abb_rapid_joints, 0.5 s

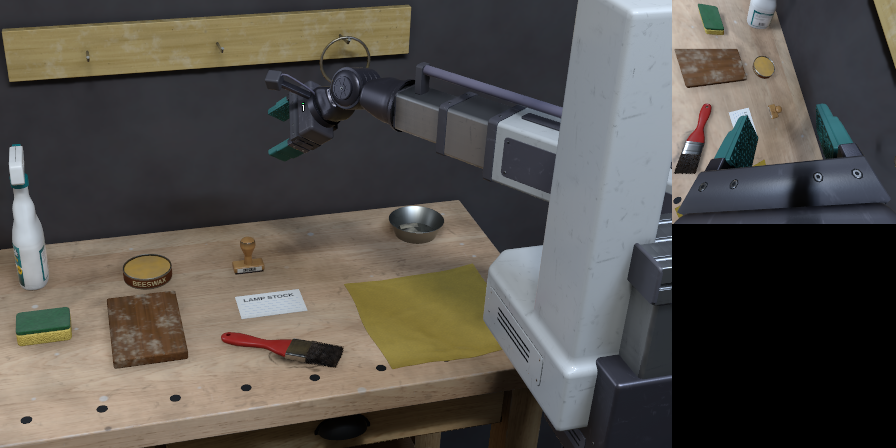R joints -33 71 71 17 -40 113, 601 404 367, 54 58 -61, 81 -16 57, 70. Torso joints 890. Base. Camera -934 716 1075, 84 -23 -49, -25 -97 2
MoveAbsJ [-33.4,70.9,70.9,16.6,-39.9,112.9], vmax, fine, tool0;
g_MoveTo 70.4;
Set_torso [889.7];
Set_base [0.0,0.0,0.0];

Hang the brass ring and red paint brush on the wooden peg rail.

MoveAbsJ [-41.8,66.5,66.4,23.6,-40.4,145.3], vmax, fine, tool0;
Set_base [0.0,-0.2,0.0];
